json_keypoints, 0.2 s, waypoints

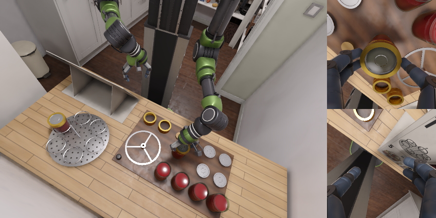R 183 -69 231, 0 0 -100, 53 -85 0, 77, tips 0 -48 146, 12 47 147, -12 47 147. L 417 242 126, 0 3 -100, 58 -82 -3, 65, tips 0 41 145, 12 -41 147, -12 -41 147. Base. Camera 703 122 800, -56 -2 -83, -26 95 15
{"right": {"points": [183.2, -69.4, 351.4, 157.8, -27.7, 231.5, 209.0, -110.3, 231.3], "thumb": [0.0, -47.6, 145.7], "index": [11.5, 46.6, 146.7], "middle": [-11.5, 46.9, 146.7]}, "left": {"points": [416.5, 238.0, 245.6, 441.0, 207.5, 124.5, 392.2, 276.5, 126.8], "thumb": [0.0, 40.6, 144.9], "index": [11.5, -40.8, 146.8], "middle": [-11.5, -41.2, 146.6]}, "base": [0.0, 0.0, 0.000]}

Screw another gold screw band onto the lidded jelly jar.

{"right": {"points": [183.3, -69.3, 351.2, 157.8, -27.5, 231.3, 209.1, -110.4, 231.2], "thumb": [0.0, -48.3, 145.7], "index": [11.5, 46.8, 146.6], "middle": [-11.5, 46.9, 146.6]}, "left": {"points": [401.4, 206.5, 246.1, 431.9, 193.9, 125.6, 370.0, 226.0, 126.7], "thumb": [0.0, 28.6, 143.6], "index": [11.5, -30.0, 145.8], "middle": [-11.5, -30.2, 145.7]}, "base": [0.1, 0.1, 0.000]}
